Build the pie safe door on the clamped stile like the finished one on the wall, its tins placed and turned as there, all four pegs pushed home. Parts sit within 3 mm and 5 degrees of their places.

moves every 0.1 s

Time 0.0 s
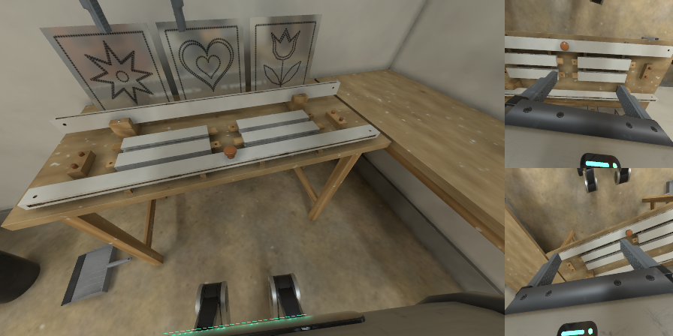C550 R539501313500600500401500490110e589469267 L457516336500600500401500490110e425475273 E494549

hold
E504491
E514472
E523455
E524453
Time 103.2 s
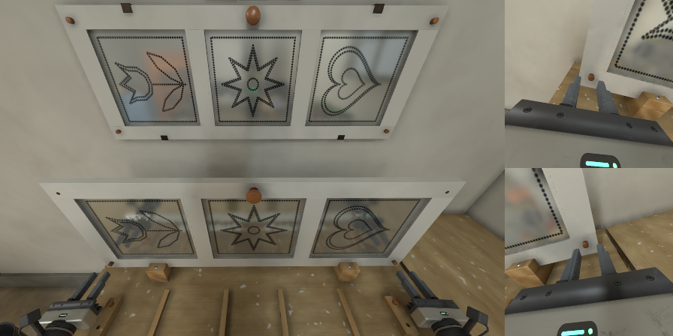C533 R625645322502507600600502498030e595598217 L378645319495506600600499506030e382573242 E500532

R509496494485507505500 L495491494485490496500
R506497498483508505500 L496492499484489496500
R503498498483509505500 L498493499484489496500
R498499496484510505500 L501495497484489496500
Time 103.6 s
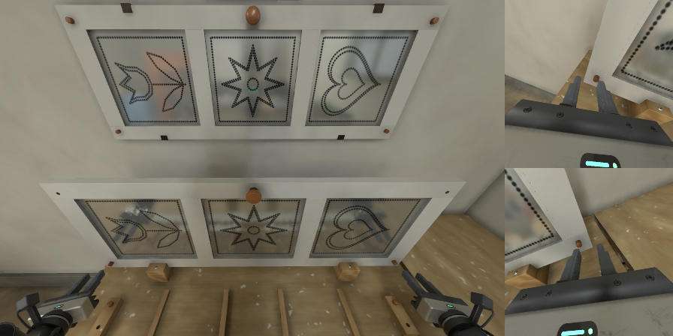C533 R628644320512530595599507485030e601592208 L377641317480529594597496522030e376560238 E500532

R494501495484510506500 L503497496484490495500
R490503494484510506500 L506501494484490495500
R487503493484510506500 L507502493485489494500
R485504492484510506500e501500500 L510504492484489494500
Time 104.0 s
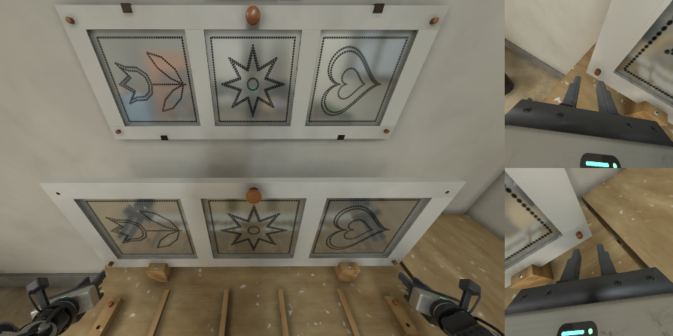C533 R623645317523555580594510467030e605588206 L379641315468554578592495540030e374553237 E500532

R484505492484510506500e500502504 L511505491484490493500
R484505492484509507500 L512507490484491492500
R486504492484508507500 L512507489484491492500
R489504492483507508500 L512507490484492491500
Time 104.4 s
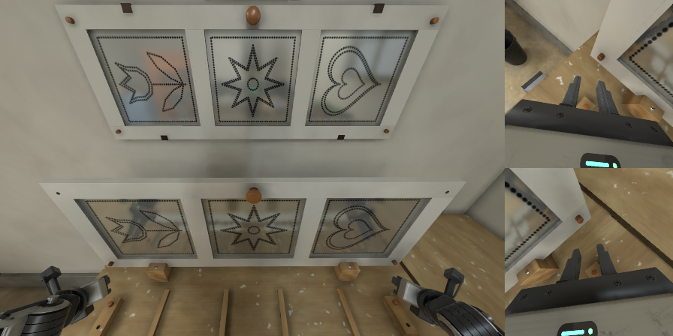C533 R617646313525574562587510453030e606588209 L385644311467574559585496553030e373551238 E500532

R491504492483506508500 L512507490484492490500
R493503493483505508500e510496519 L510507491484493490500
R494502493483505509500 L509506492484494490500
R495501493483506509500 L507505493484495490500
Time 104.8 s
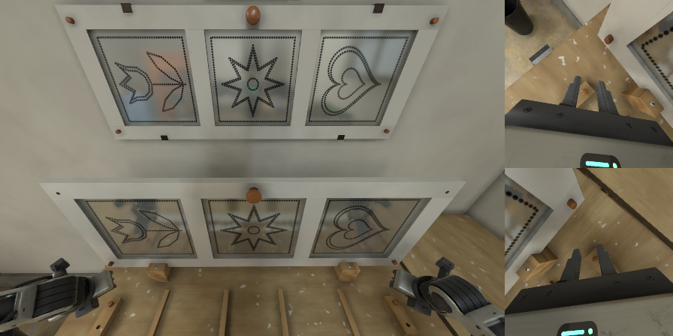C533 R614647310519590540582507444030e611586216 L389646307474589537579497561030e373550240 E500532

R496501494484506509500 L506504493485495489500
R497501494484506510500 L505503494485495489500
R498500494484505510500 L504502495485495488500
R498499494484506509500 L504501495485495488500
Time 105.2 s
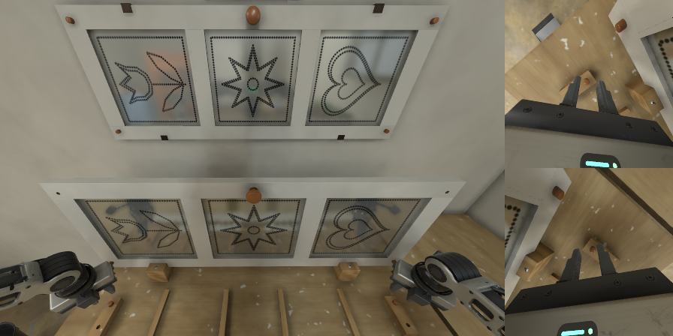C533 R612648307509598516576504436030e613585226 L390647305488598515574499567030e374550243 E500532

R498499494485506509500 L503501495486495489500
R499499495488505507500 L503501496488496491500
R500500497492504505500 L502500497492497493500e502500508
R500500498 L501500498496498496500
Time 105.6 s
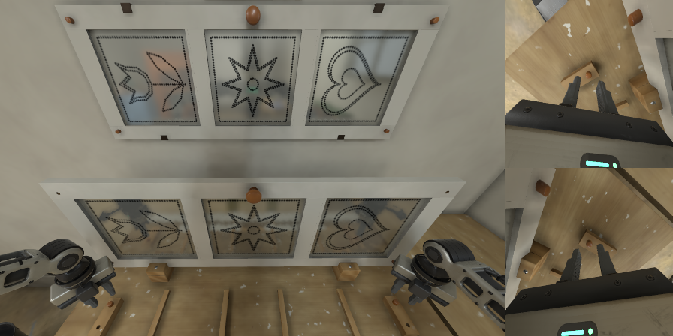C533 R612647306500600500571500430030e613585233 L392647303500600500570500571030e375551246 E500532

hold
R500500500500500500500
L500500500
R500501500 L500501500
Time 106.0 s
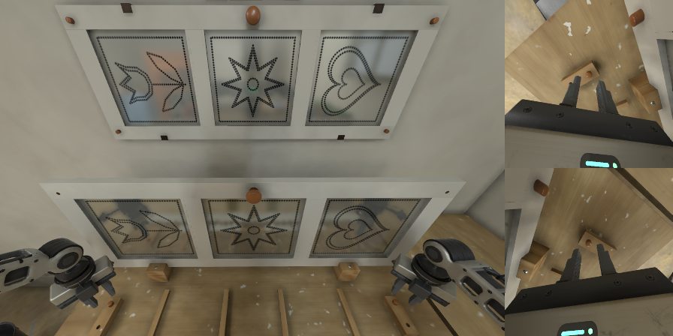C533 R612647306500600500571500430030e613585234 L392647303500600500570500571030e375551247 E500532

R499507500 L500507500
R499514500 L500514500
R499518501 L500518500
R500519500 L500518500
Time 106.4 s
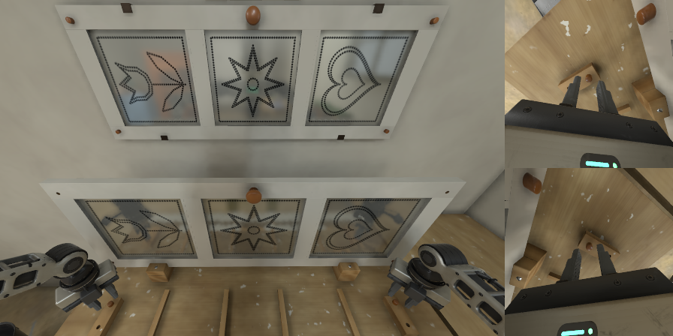C533 R612652306500600500571500430030e611587234 L392652303500600500570500571030e376553248 E500532

R500516500 L500516500
R500513500e494507501 L500513500
R500507500
L500502500
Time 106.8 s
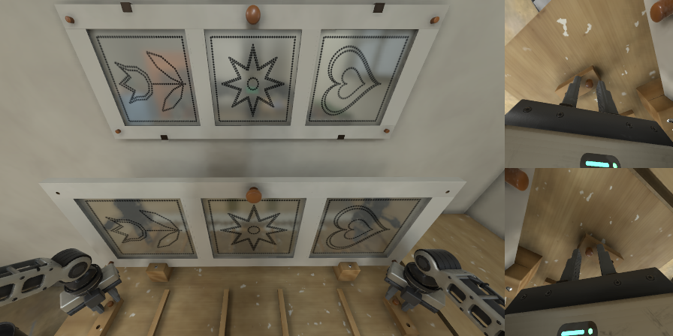C533 R612658306500600500571500430030e609589235 L392657303500600500570500571030e377556250 E500532

hold
R500500500500500500470 L500500500500500500470
hold
hold
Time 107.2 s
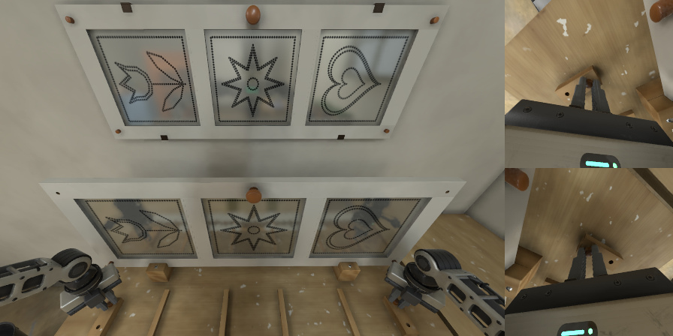C533 R612658306500600500571500430012e609589235 L392657303500600500570500571012e377556250 E500532

hold
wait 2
R500490500 L500490500
R500478500 L500478500
R501466501502501501500 L500467501502501501500
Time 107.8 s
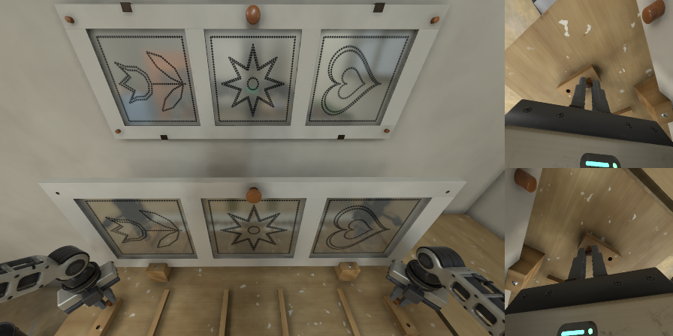C533 R612655306500600500571500430012e610587234 L392655303500600500570500571012e376554248 E500532

R501461502504502502500 L501462502505502503500
R502462505509504504500 L500465505510504505500
R503468506514507505500e503496479 L500473506514505507500
R503474508517508506500 L499479507516506509500
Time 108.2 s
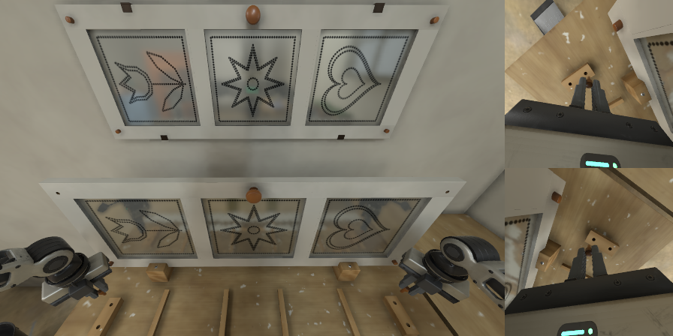C533 R613638308495599513566513426012e614583228 L392639305493599514574496567012e373546241 E500532

R503478508517508507500 L499482507516506509500
R504479508517507507500 L499483507516506508500
R504479507517507507500 L499483507517506508500
R503478506517507507500 L499481506517507509500
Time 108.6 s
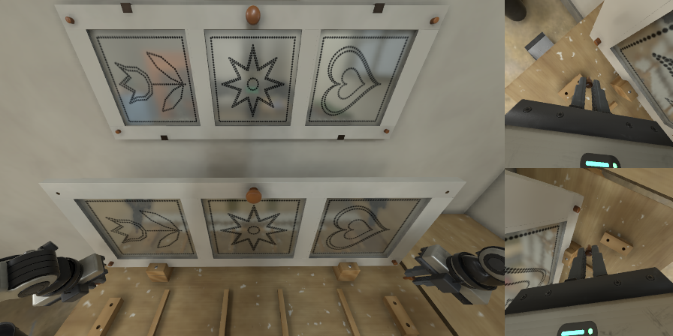C533 R614628311488592538556538426012e612585218 L391631308483591538580491559012e371541235 E500532

R503478506518507507500 L498480506517507509500
R504477505518507507500 L497478505518506508500
R504475504517507507500e481514485 L497476505518506508500
R504474503517507507500 L496474504517507508500
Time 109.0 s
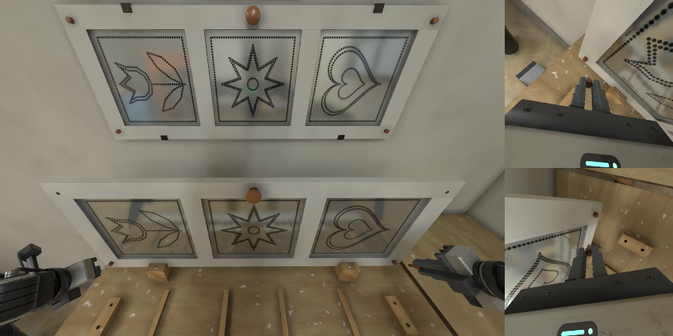C533 R616618313485577562543562434012e605590211 L390622310477576561587487548012e371536229 E500532

R504473503517507507500 L495472504517508508500
R504471502517507507500 L495469503517508507500
R504470502517507507500 L495467503517508507500
R504468502517507507500 L494465503517509508500e503489480
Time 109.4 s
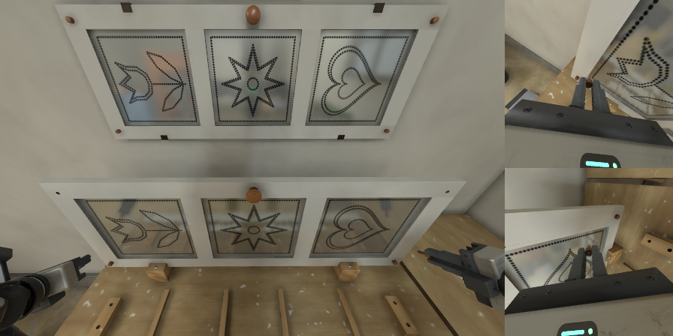C533 R617606314485558580529580448012e597594206 L388609311478556580593487535012e372530222 E500532

R504467502517508508500 L493464504517509508500
R505465503517508508500 L493462504517509508500
R506464504517507507500 L492461504516509508500
R507463506517507507500 L492458506517509507500
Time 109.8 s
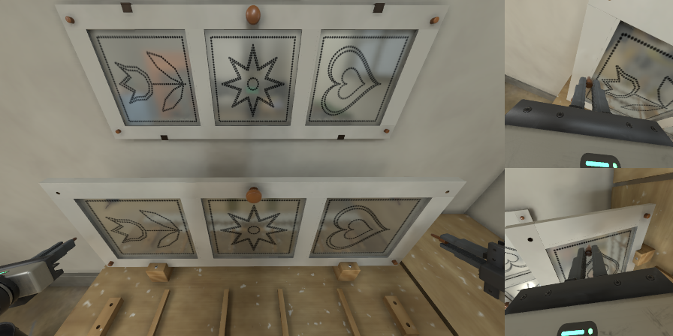C533 R620591315490534593515593467012e590599206 L385593313484533593598492520012e373525214 E500532

R507462507518506507500e486511514 L491457508517509506500
R508461509518506506500e488511518 L491457509516509506500
R508462510517506506500e491509520 L491459510516509506500
R507469509513505505500 L493466508513507505500
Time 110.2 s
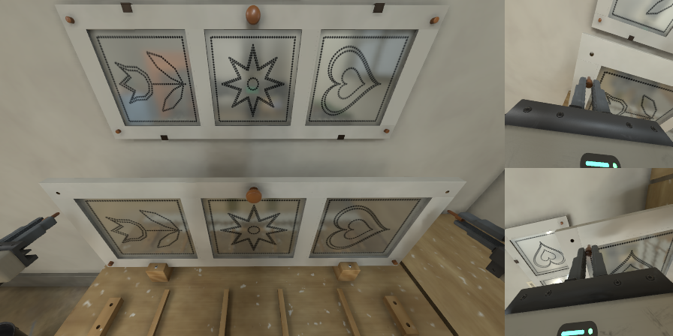C533 R623575318496509600503600491012e585603213 L381575316495509599600497505012e375524208 E500532

R504478507509503503500 L495476506509505503500
R502489504505501502500 L497487503505502502500
hold
hold
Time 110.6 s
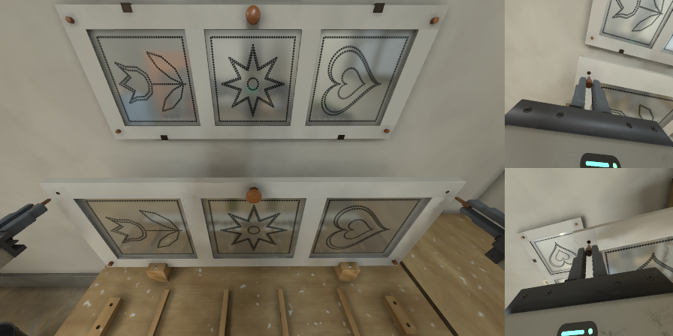C533 R624569320499500600500600500012e585604216 L380569318499500600600501501012e375524207 E500532

hold
R500500504 L501500505
R499500508 L501500509
R499500511 L500500511
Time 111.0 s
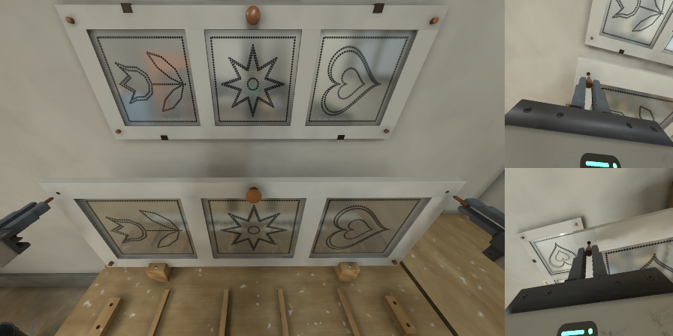C533 R624569322499500600500600500012e585604218 L380569320499500600600501501012e375524208 E500532

R499500511 L499500511
R500500511 L499500511
R500500510 L500500511
R500500510 L500500511
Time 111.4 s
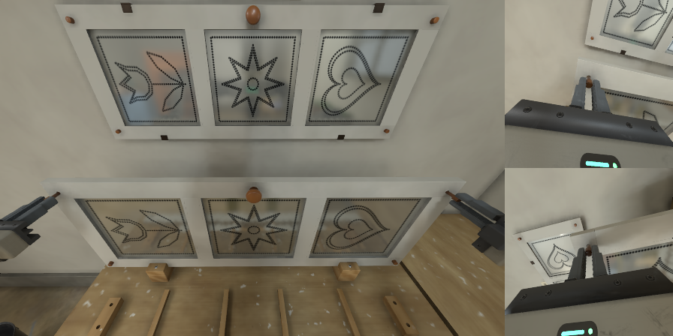C533 R624569327499500600500600500012e587604221 L380569324499500600600501501012e374526211 E500532

R500500509 L500500509
R500500506 L500500505
L500500502
hold
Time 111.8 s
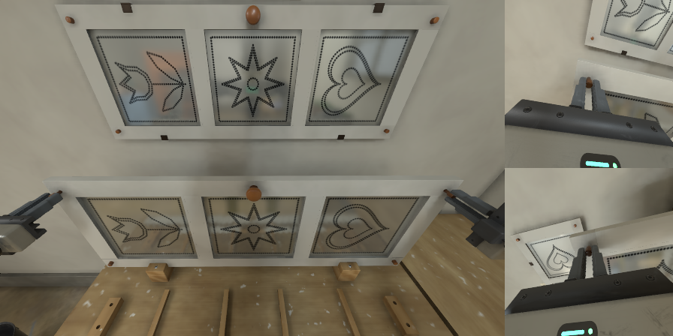C533 R624569329499500600500600500012e588603223 L380569327499500600600501501012e373527213 E500532

hold
R500500504 L500500504
R500500508 L500500508
R500500510 L500500510
R500500509 L500500509
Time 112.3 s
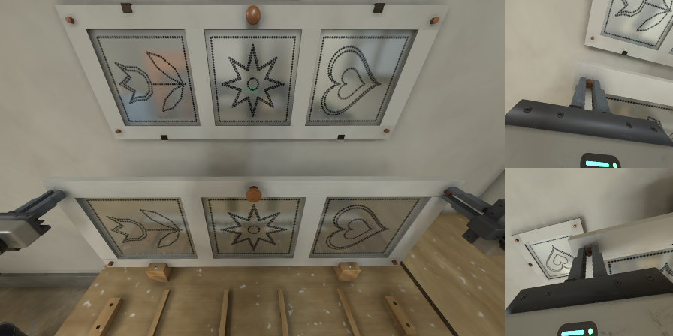C533 R624569332499500600500600500012e588603225 L380569329499500600600501501012e373529215 E500532

R500500506 L500501506
hold
hold
R500500501 L500501502
R500500500 L500501501
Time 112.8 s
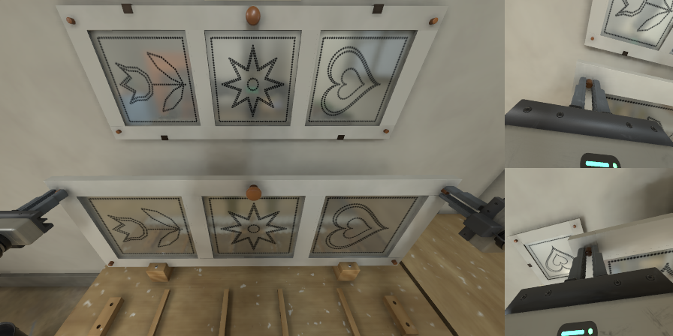C532 R624569333499500600500600500012e589603226 L379569330499500600600501501012e372529216 E500532

R500501500 L500501501
R500501500500501500518 L500501501500500499518
hold
L500501501500500500500
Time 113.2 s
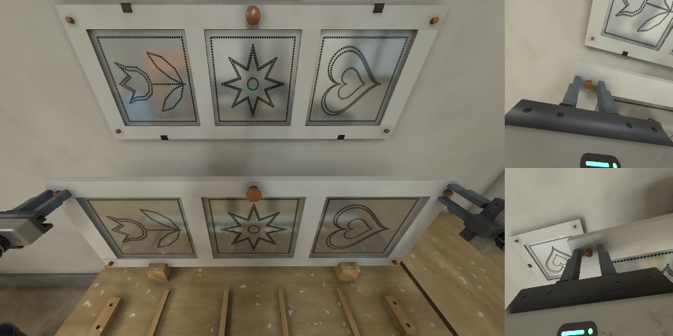C533 R624569332500500600500600500030e588603225 L380569330499500600600500501030e372529216 E500532

hold
hold
hold
hold
R500500494 L500500493
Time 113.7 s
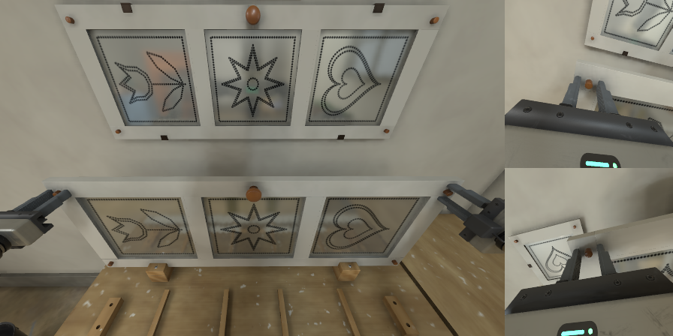C533 R624569332500500600500600500030e588603225 L380569330499500600600500501030e372529216 E500532

R501500487 L500500487
R501500483 L500499484
R500499485e494502491 L500499486
R500500492 L500500492
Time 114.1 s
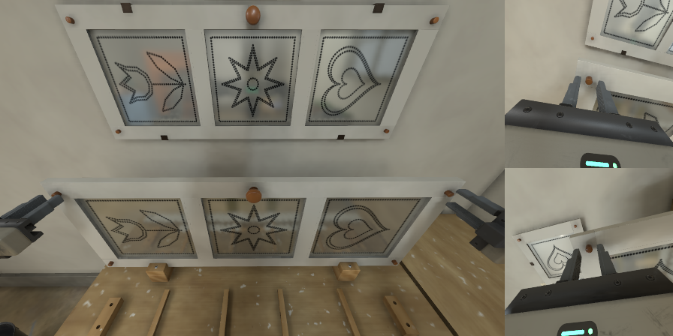C533 R624569326500500600500600500030e586604221 L379569324499500600600500501030e374526212 E500532

hold
R500500500
R500500500500500500470 L500500500500500500470
hold
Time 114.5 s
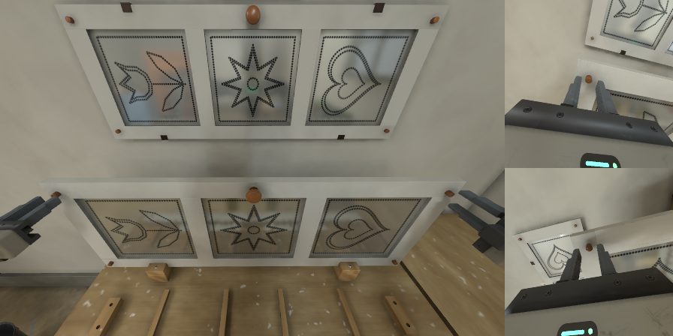C533 R624569326500500600500600500030e586604220 L380569324499500600600500501028e374526211 E500532

hold
hold
hold
R500500503 L500500503
R500500507 L500500506
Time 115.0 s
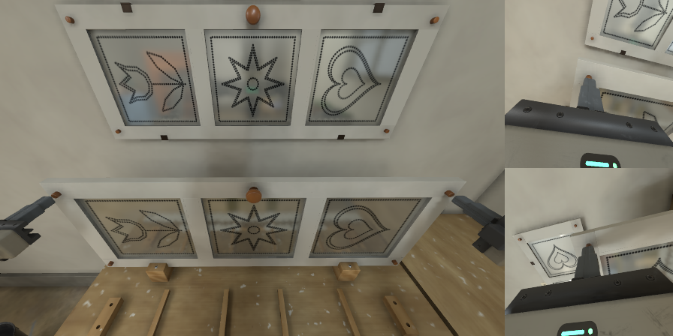C533 R624569326500500600500600500000e586604221 L380569324499500600600500501000e374526211 E500532

R500500509 L500500509
R500500510 L500500510
R500500509 L500500510
R500500508 L500500508
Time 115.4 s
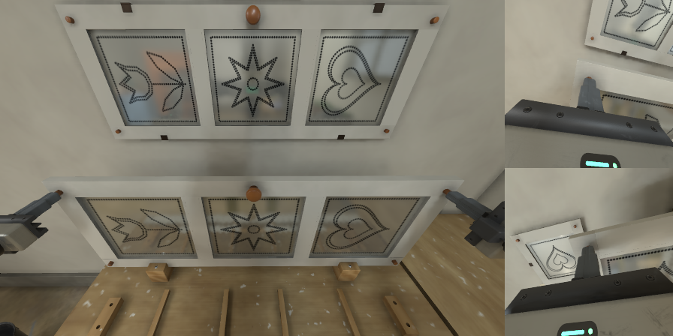C533 R624569330499500600500600500000e587604224 L380569328499500600600500501000e373528214 E500532

R500500505 L500500505
hold
hold
R500500499 L500500500
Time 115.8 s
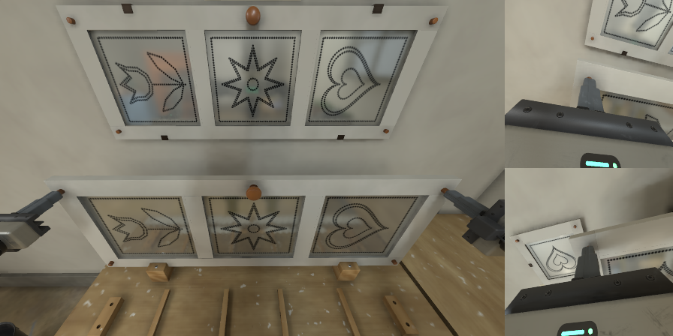C532 R624569331499500600500600500000e588604225 L380569329499500600600500501000e373528215 E500532

R500500495500500500530 L500500496500500500530
R500501489 L500500490
R500500482 L500501483e503494486
R500500472 L500500472e506490480
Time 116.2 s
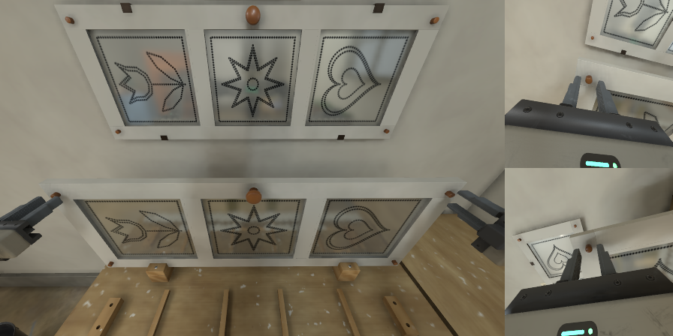C533 R624569325499500600500600500030e586604220 L380569323499500600600500501030e374527211 E500532

R499500466 L500499466e509487476
R500501469 L500500469
R500499477 L501500477
R500499488 L501500488
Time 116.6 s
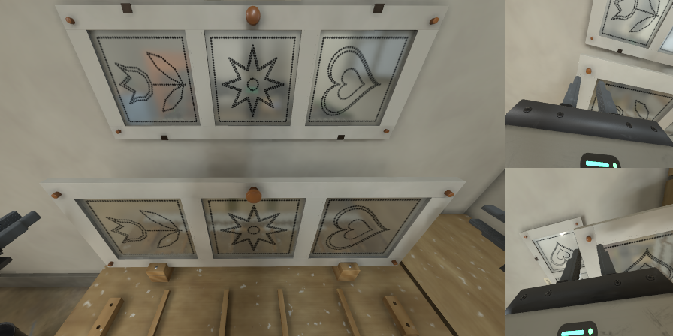C533 R624569313500500600500600500030e582604211 L380569311499500600600500501030e377521203 E500532

L500501496
hold
R500501501
hold
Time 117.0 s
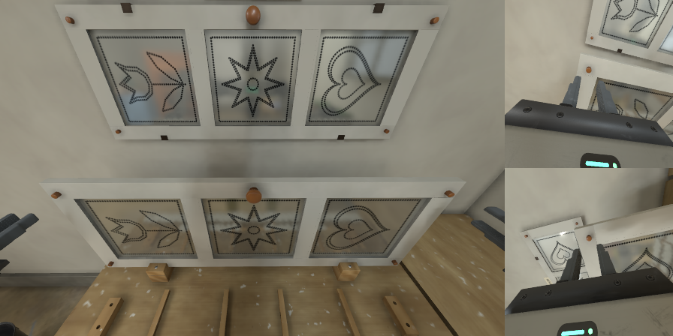C533 R624569313499500600500600500030e582603211 L380569311499500600600500501030e377521202 E500532

hold
hold
hold
hold
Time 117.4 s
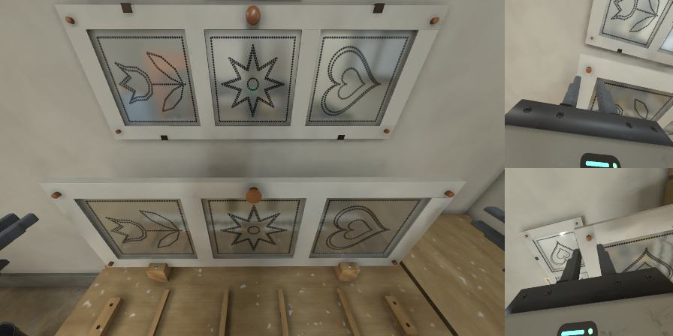C533 R624569313499500600500600500030e582604211 L380569311499500600600500501030e377521202 E500532

hold
hold
hold
hold
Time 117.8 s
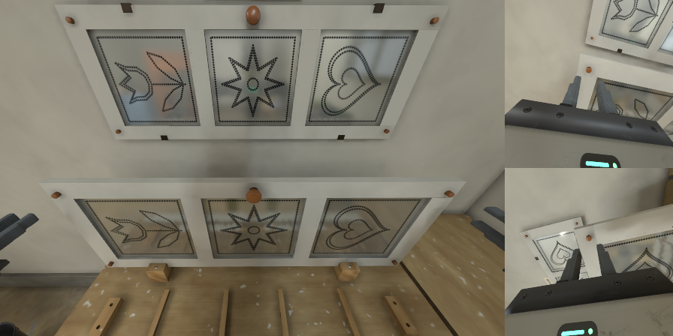C533 R624569313499500600500600500030e582604211 L380569311499500600600500501030e377521202 E500532

done
